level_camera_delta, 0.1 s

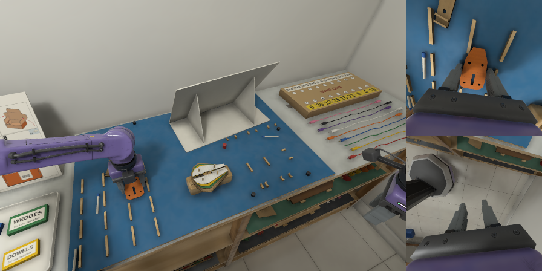R 418 478 203, 0 100 0, 71 0 70, 35. L -237 600 346, -7 100 -2, 91 7 41, 55. Base. Camera 623, 0 72 69, 100 0 0

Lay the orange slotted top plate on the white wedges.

R500500500 L500497500500500500491 B500500500
